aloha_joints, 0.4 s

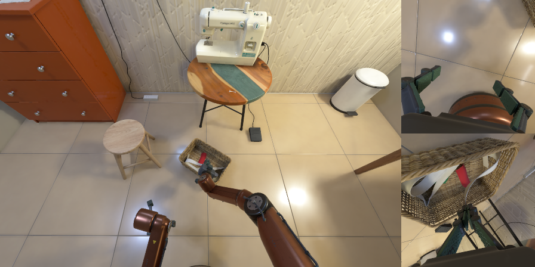R joints 78 15 -110 44 4 -44 -26, 861 -46 191, 76 -6 -65, 37 86 35, 1. L joints 12 0 -12 122 -5 -108 13, 459 221 281, 0 0 -100, 0 -100 0, 138. Torso joints 25. Camera 402 0 1276, 54 0 -84, 0 -100 0
[0.212, -0.005, -0.203, 2.135, -0.081, -1.888, 0.228, 1.00, 1.364, 0.269, -1.925, 0.767, 0.077, -0.767, -0.452, 0.01, 0.025]

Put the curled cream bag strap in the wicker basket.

[0.212, -0.005, -0.203, 2.136, -0.081, -1.888, 0.228, 1.00, 1.246, 0.282, -1.898, 0.643, -0.075, -0.584, -0.210, 0.00, 0.025]
